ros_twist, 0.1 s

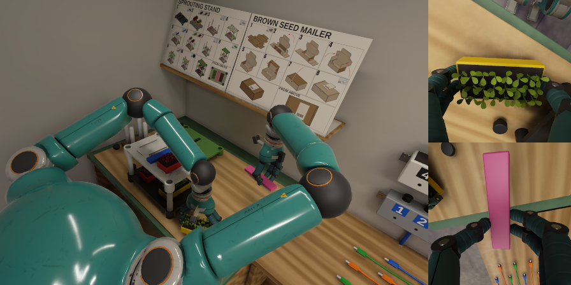R 544 -240 193, -1 0 -100, 94 -33 -1, 23, tips 0 -20 145, 12 20 146, -12 20 147. L 355 -117 47, -1 0 -100, -26 96 0, 106, tips 0 63 146, 12 -61 147, -12 -61 147. Base. Camera -109 -415 768, 71 42 -57, 55 -83 8

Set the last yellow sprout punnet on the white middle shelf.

right_twist: {linear: {x: 0.000, y: 0.000, z: 0.000}, angular: {x: 0.00, y: 0.00, z: 0.00}}
right_gripper: {position: 0.009}
right_thumb: {thumb_x: 0.000, thumb_y: 0.000, thumb_z: 0.000}
right_index: {index_x: 0.000, index_y: 0.000, index_z: 0.000}
right_middle: {middle_x: 0.000, middle_y: 0.000, middle_z: 0.000}
left_twist: {linear: {x: 0.004, y: 0.010, z: 0.214}, angular: {x: 0.00, y: 0.00, z: 0.05}}
left_gripper: {position: 0.091}
left_thumb: {thumb_x: 0.000, thumb_y: 0.000, thumb_z: 0.000}
left_index: {index_x: 0.000, index_y: 0.000, index_z: 0.000}
left_middle: {middle_x: 0.000, middle_y: 0.010, middle_z: 0.000}
cmd_vel: {linear: {x: 0.000, y: 0.000}, angular: {z: 0.00}}
